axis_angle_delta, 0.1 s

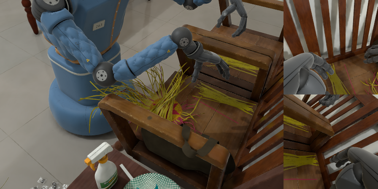R 739 29 234, 21 -2 -98, 63 77 12, 96, tips 17 -13 122, 29 106 123, 6 107 125, -18 107 121. L 690 252 321, -19 -52 -83, -96 -6 26, 60, tips 17 -9 124, 27 -85 125, 6 -85 125, -16 -85 121. Camera 991 -699 859, -45 55 -71, 78 63 0

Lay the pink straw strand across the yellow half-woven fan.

right position: 0.0 0.0 -0.1; rotation: 0.05 1.00 -0.07 0.1; index: 0.0 0.0 0.0; middle: 0.0 -0.3 0.0; ring: 0.0 0.0 0.0
left position: 0.1 0.0 -0.1; rotation: -0.22 0.95 -0.24 0.1; gripper: 6.0; thumb: 0.0 0.0 0.0; index: 0.0 0.0 0.0; middle: 0.0 0.0 0.0; ring: 0.0 0.0 0.0
